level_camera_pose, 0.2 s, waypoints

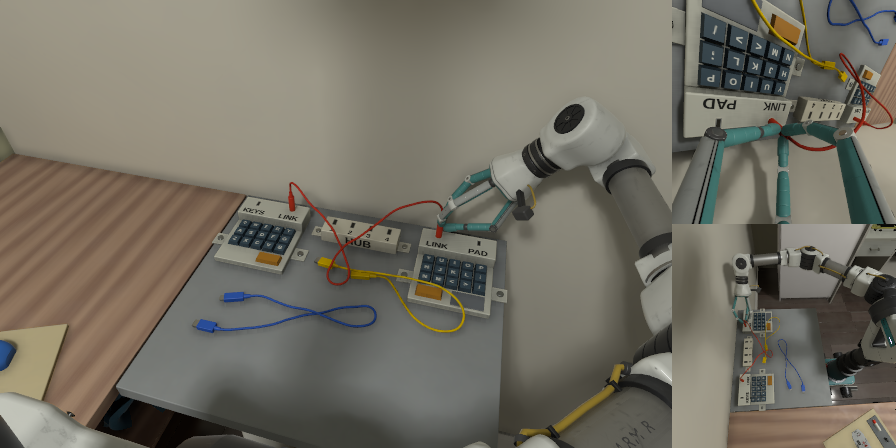R 192 598 675, -56 80 23, -66 -60 46, 5, tips 0 -12 199, 6 0 196, -8 3 197. Base. Camera 673, -1 67 75, 100 2 0
R548650419444580523434440546005t500500500i500500500m500500500 B500500500

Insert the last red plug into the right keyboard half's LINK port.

R548652418444580523434441546006t500499501i488497496m513495495
